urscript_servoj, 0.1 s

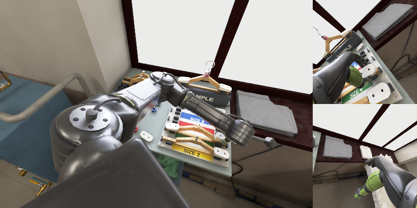R joints 94 27 -64 87 -120 97 -128, 579 -114 399, 0 0 -100, 100 0 0, 96, tips 15 -12 123, 21 106 124, 4 106 125, -13 107 122, -28 104 102. L joints 66 31 -91 102 31 -92 107, 502 137 70, 0 0 -100, -85 -53 0, 32, tips 15 -23 124, 24 -71 125, 6 -69 125, -10 -43 56, -22 -41 51. Torso joints 469. Base. Head 54 48. Camera 71 64 640, 39 54 -74, 81 -59 0
servoj([1.6413, 0.4737, -1.1250, 1.5221, -2.0885, 1.6852, -2.2394]) # right
rq_move(0) # right
set_thumb([0.015, -0.012, 0.123]) # right
set_index([0.021, 0.106, 0.124]) # right
set_middle([0.004, 0.106, 0.125]) # right
set_ring([-0.013, 0.107, 0.122]) # right
set_little([-0.028, 0.104, 0.102]) # right
servoj([1.1528, 0.5371, -1.5810, 1.7752, 0.5439, -1.6074, 1.8634]) # left
rq_move(170) # left
set_thumb([0.015, -0.023, 0.124]) # left
set_index([0.024, -0.071, 0.125]) # left
set_middle([0.006, -0.069, 0.125]) # left
set_ring([-0.010, -0.043, 0.056]) # left
set_little([-0.022, -0.041, 0.051]) # left
set_torso([0.469])
set_base([0.000, 0.000, 0.0000])
set_head([0.9438, 0.8335])

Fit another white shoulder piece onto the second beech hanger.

servoj([1.1481, 0.5303, -1.5867, 1.7671, 0.5326, -1.6074, 1.8665]) # left
rq_move(210) # left
set_thumb([0.015, -0.032, 0.123]) # left
set_index([0.023, -0.065, 0.125]) # left
set_middle([0.006, -0.065, 0.124]) # left
set_little([-0.021, -0.041, 0.051]) # left
set_base([0.000, 0.000, -0.0004])
